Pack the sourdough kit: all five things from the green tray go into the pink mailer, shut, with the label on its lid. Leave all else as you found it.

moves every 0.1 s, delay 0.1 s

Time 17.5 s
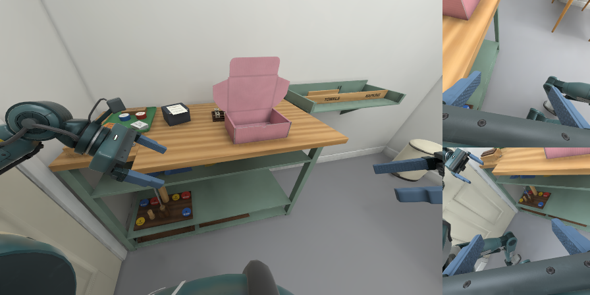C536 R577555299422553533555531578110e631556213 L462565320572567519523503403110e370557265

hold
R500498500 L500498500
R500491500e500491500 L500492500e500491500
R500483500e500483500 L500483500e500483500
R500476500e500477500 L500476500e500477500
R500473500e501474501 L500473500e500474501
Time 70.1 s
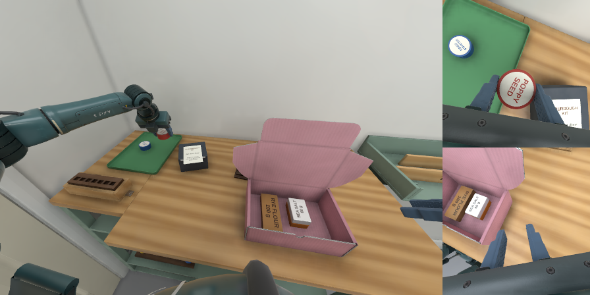C536 R603577297475579556591500541032e624571202 L438587389501589546600500497055e392538304

L537500458499502500500
L537500459499502500500
L537500460499502500500
L536501459499502500500e507495506
L536500459
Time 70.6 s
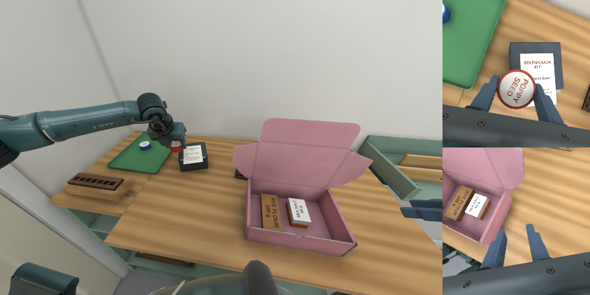C536 R603577297475579556591500541032e624571202 L455586370502589546600500494055e391537303

L536500459499502500500
L537499459
L537500460500502500500
L537500462500502500500
L539500464499502500500e534495520
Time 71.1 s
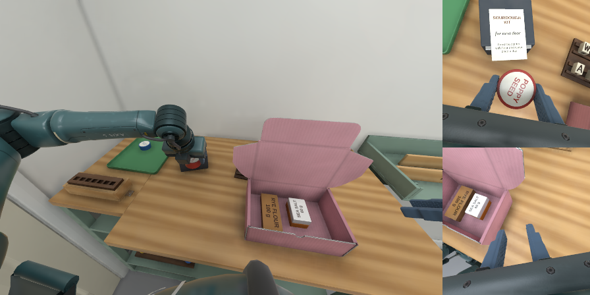C536 R603576297475579556591500541032e624570202 L477586346504589546600500491055e400535310

L541500465499502500500e541494521
L544500467500502500500e548493520
L546501471500502500500
L548501478499502500500
L551501484499502500500
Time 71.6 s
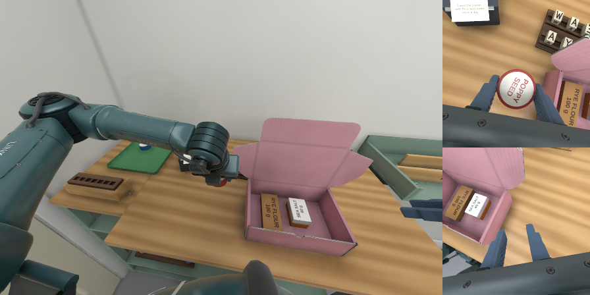C536 R603577297475579556591500541032e624571202 L497586329505589546599500487055e423533320

L553502489
L553502491500502499500
L551503493
L547504494
L536504495
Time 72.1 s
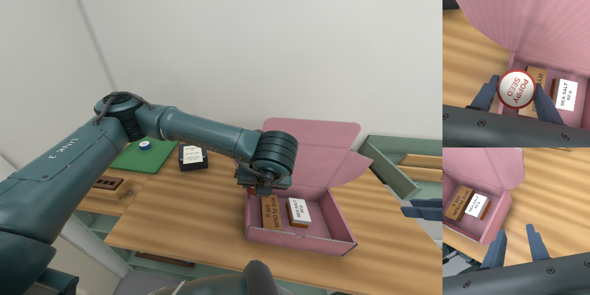C536 R603576297475579556591500541032e624570202 L524587322507589545599500484055e452534322

L524503496
L512502499
L504500500
hold
hold
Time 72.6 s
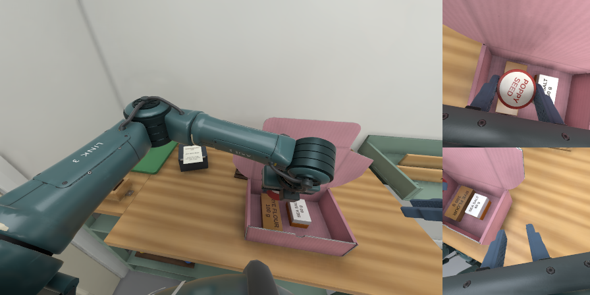C536 R603576297475579556591500541032e624570202 L538588320507589545599500484055e464535320

L500509500
L500520501
L500530501
L500534500
L500531500e503512499
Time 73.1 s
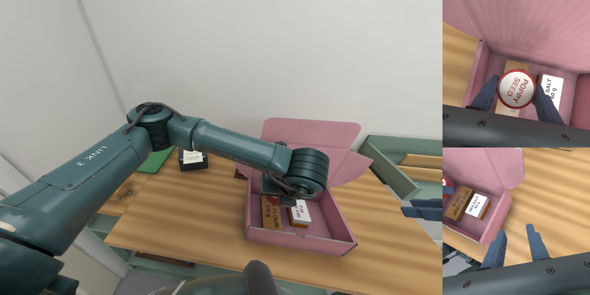C536 R603576297475579556591500541032e624570202 L538594320507589545599500484055e464539321

L500524500
L500517500
L500513500500501500513
L500507500
hold
